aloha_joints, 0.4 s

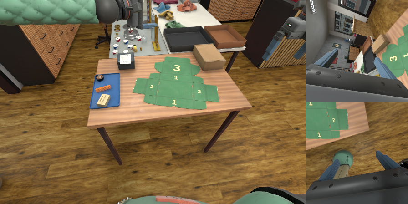R joints -1 110 5 124 109 -82 33, 554 -509 378, 0 0 -100, 0 -100 0, 110. L joints 105 40 -104 112 11 -9 3, 805 -73 459, 47 -87 -16, -14 10 -99, 110. Torso joints 712. Head -5 50. Camera 138 -10 666, 64 -5 -77, -8 -100 0
[1.827, 0.701, -1.817, 1.960, 0.196, -0.149, 0.045, 1.00, -0.015, 1.923, 0.079, 2.159, 1.896, -1.424, 0.581, 1.00, 0.712, -0.079, 0.872]

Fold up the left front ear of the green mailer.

[1.798, 0.691, -1.845, 1.998, 0.503, -0.567, 0.531, 1.00, -0.015, 1.922, 0.078, 2.159, 1.895, -1.423, 0.581, 1.00, 0.713, -0.080, 0.872]
